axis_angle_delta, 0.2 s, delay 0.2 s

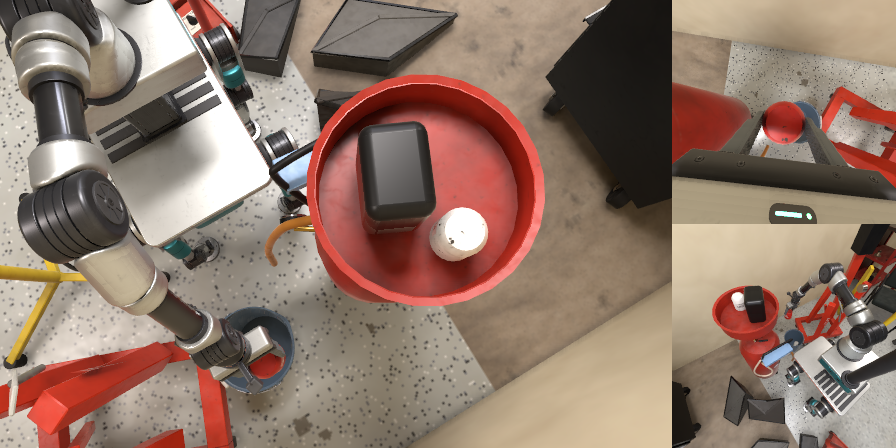R 646 -54 807, 28 4 -96, 2 -100 -4, 75. Camera 624 166 1963, -14 7 -99, 51 86 -1

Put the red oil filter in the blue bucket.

position: -3.1 -3.6 -10.9; rotation: -0.05 0.17 -0.98 7.9; gripper: 5.2
